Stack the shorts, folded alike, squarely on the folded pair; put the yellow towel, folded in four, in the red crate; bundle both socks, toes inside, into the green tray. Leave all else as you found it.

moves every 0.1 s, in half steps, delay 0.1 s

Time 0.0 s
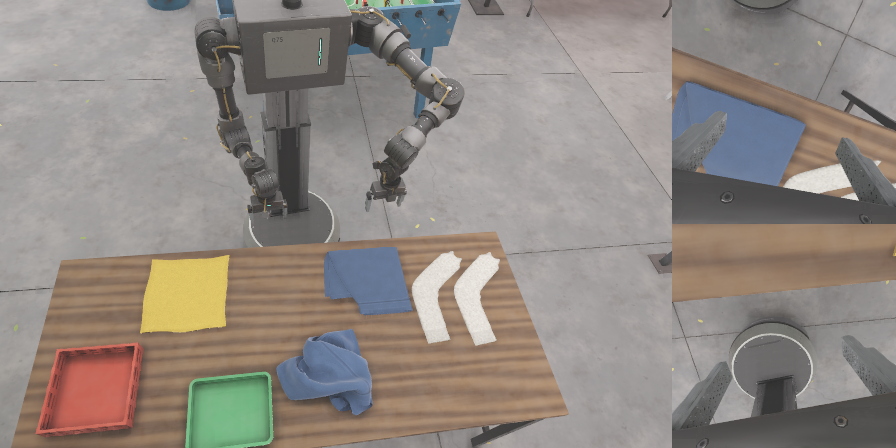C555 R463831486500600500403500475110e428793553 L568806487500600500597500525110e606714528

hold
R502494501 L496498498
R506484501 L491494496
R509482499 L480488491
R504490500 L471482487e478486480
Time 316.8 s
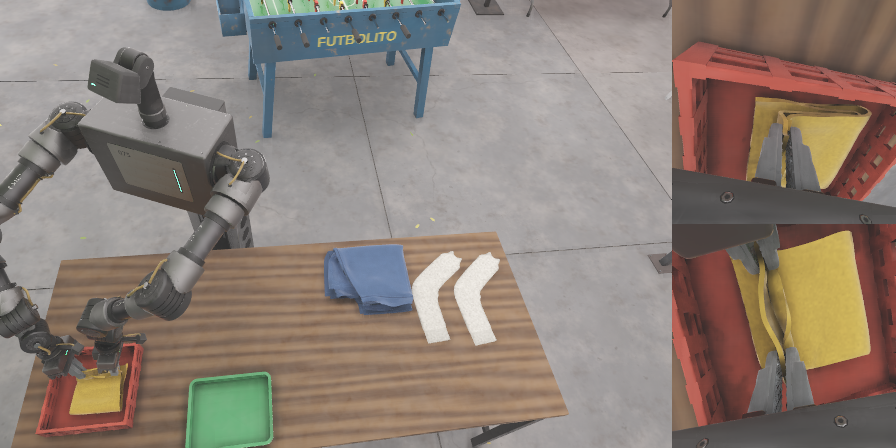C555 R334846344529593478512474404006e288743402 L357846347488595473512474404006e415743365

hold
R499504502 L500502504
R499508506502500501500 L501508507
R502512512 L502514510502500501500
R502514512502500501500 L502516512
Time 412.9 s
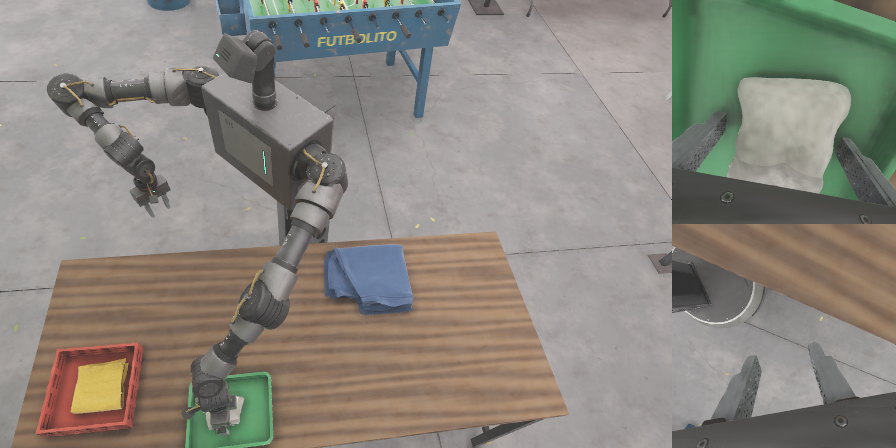C555 R372808474506600494427500432049e322719512 L443854321500600500484500599110e475749363

L500446500
L502428501
L501414503
L499412506500498500500
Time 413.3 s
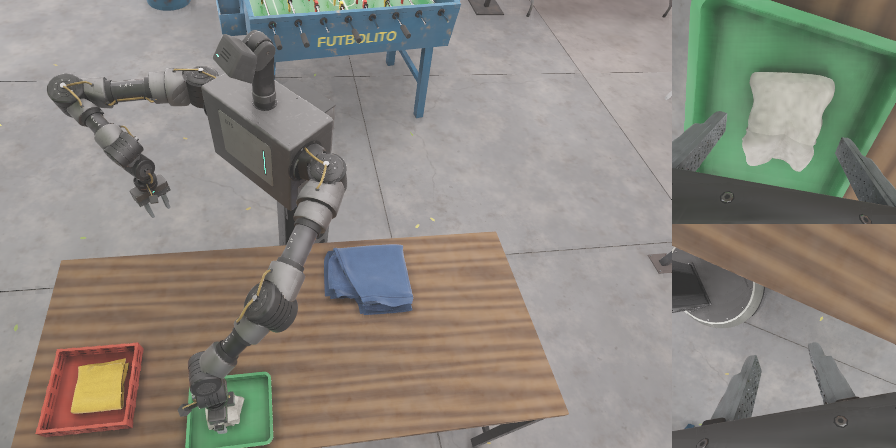C555 R372808474506600494427500432049e322719512 L443841321500600500484500599110e480740358

L495412517500494500500
L491416531502490501500
L491420537502488501500
L492426534501488498500
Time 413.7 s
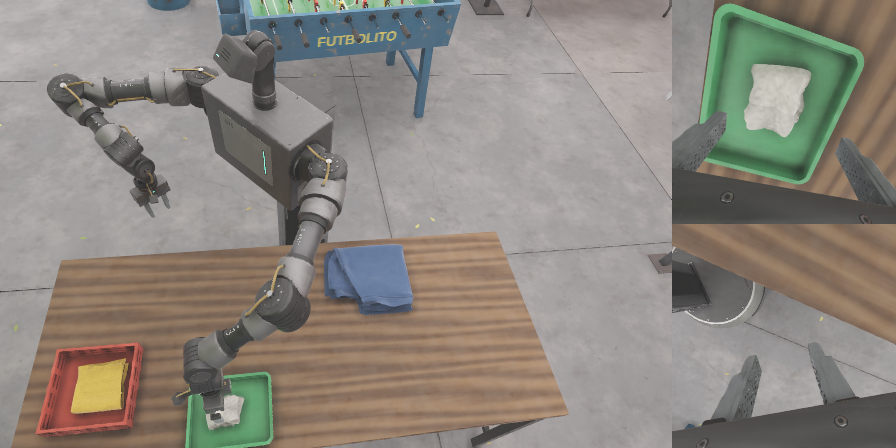C555 R372808474506600494427500432049e322719512 L442825324500600499480501598110e488726353

L494446525501492498500
L495466517
L496484509502498501500
hold
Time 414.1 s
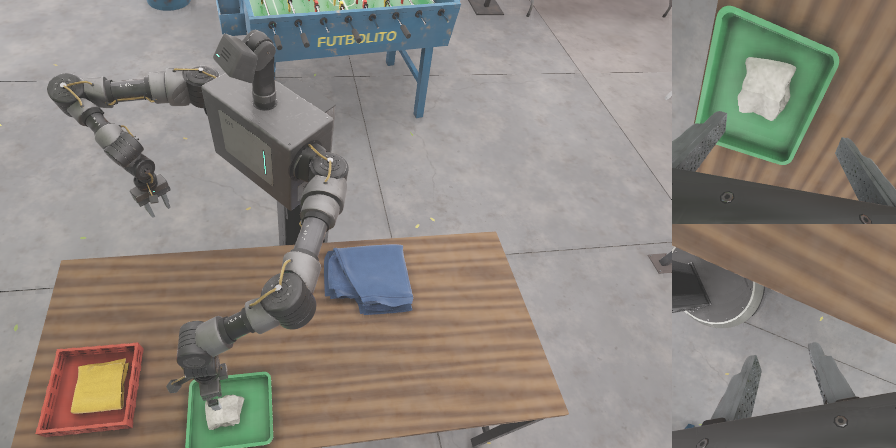C555 R372808474506600494427500432049e322719512 L441813330500600499474501597110e492718352

hold
L502496512501496498500
L504492526500490500500
L506486546500484500500
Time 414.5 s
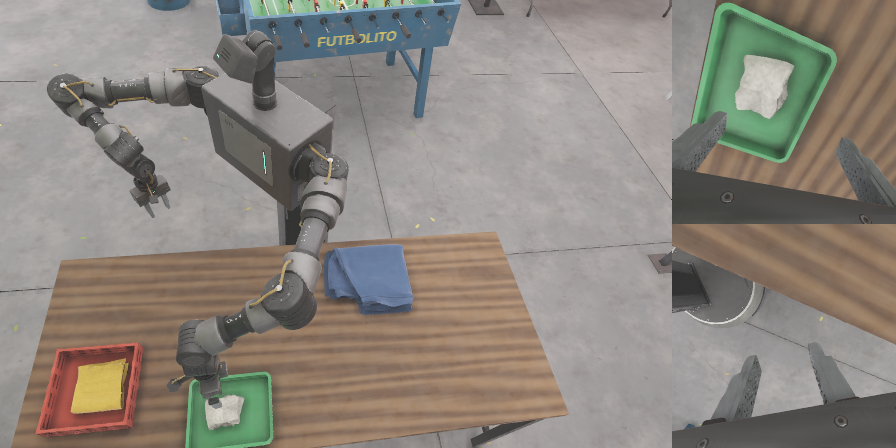C555 R372808473506600494427500432049e322719512 L440812332500600500472500596110e492718352

L509482565500476500500
L509480576500472500500
L509478580500470500500e521478496
L511478581502472501500e511470500
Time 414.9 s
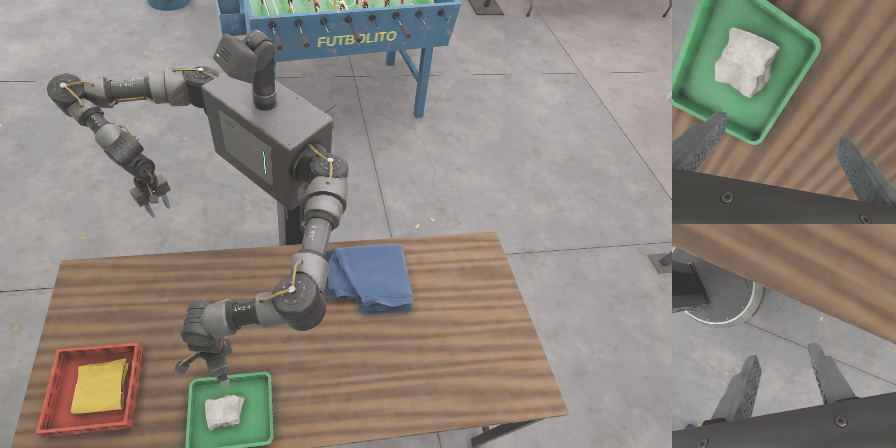C555 R372808474506600494427500432049e322719512 L442808345500600499455501589110e498716351

L511478581503472499500e504470502
L510478583503470499500e497472503
L510478583501470498500e492476503
L511478581500470500500
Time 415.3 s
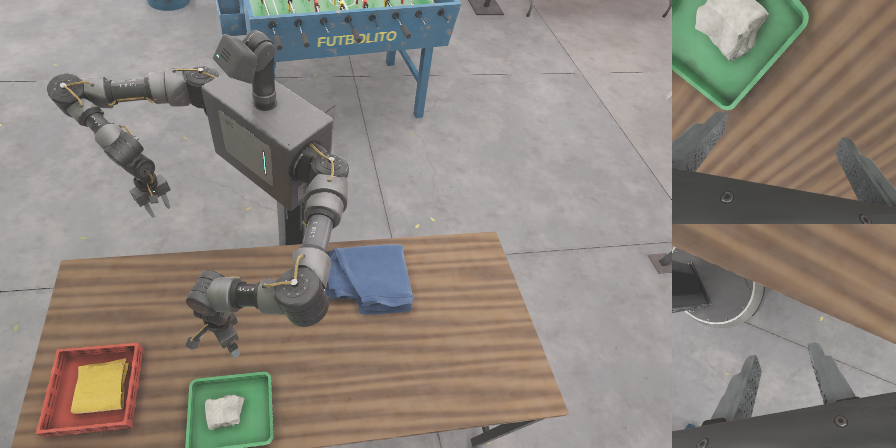C555 R372808474506600494427500432049e322719512 L444803362500600499437500578110e499710351

L511478581502470501500e482478507
L510478583503470499500e472464510
L511480581501470498500
L510480578501472498500
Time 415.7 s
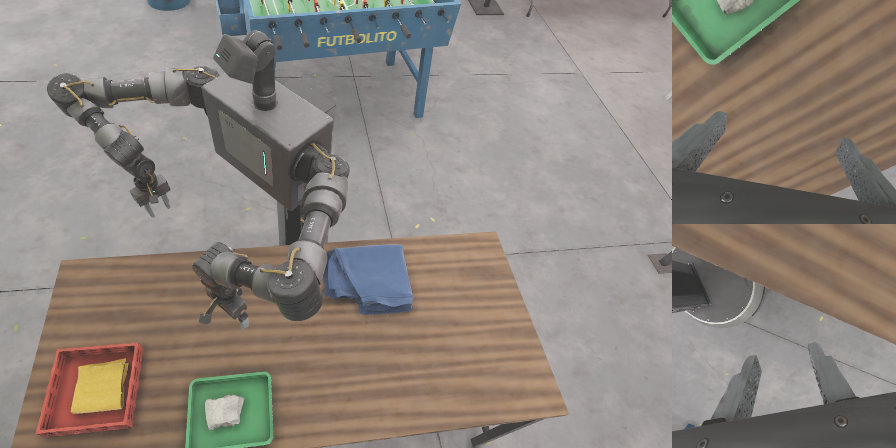C555 R372808474506600494427500432049e322719512 L447799379500600499422500562110e495705352

L508480573502474501500
L507486555502480501500
L507490535501486498500
L504494517501494498500
